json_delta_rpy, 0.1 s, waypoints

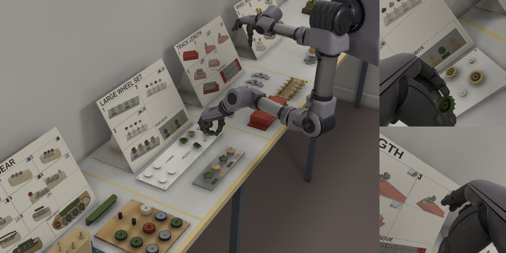R 760 -149 239, 34 -5 -94, 94 -6 34, 96, tips 15 -12 123, 26 105 124, 5 106 125, -16 106 122, -40 102 103. L 439 323 79, 4 1 -100, -95 -32 -4, 27, tips 15 -26 124, 22 -68 125, 5 -69 125, -12 -42 56, -28 -39 51. Base. Camera -899 1566 1274, 64 -54 -54, -64 -77 1

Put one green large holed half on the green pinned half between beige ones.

{"right": {"position": {"x": -0.4, "y": 0.2, "z": -0.1}, "rotation": {"roll": 0.1, "pitch": 0.0, "yaw": 0.0}}, "left": {"position": {"x": -95.8, "y": 32.1, "z": -2.2}, "rotation": {"roll": -0.1, "pitch": 0.2, "yaw": 0.0}, "grip": 0.14, "thumb": {"thumb_x": 0.8, "thumb_y": -10.9, "thumb_z": -2.6}, "index": {"index_x": 0.0, "index_y": 5.6, "index_z": -1.1}, "middle": {"middle_x": 0.0, "middle_y": 6.7, "middle_z": -2.0}, "ring": {"ring_x": 0.1, "ring_y": -0.2, "ring_z": -0.2}, "little": {"little_x": 0.2, "little_y": -0.2, "little_z": -0.4}}, "base": {"forward": -0.3, "left": -0.1, "turn_left": 0.0}}
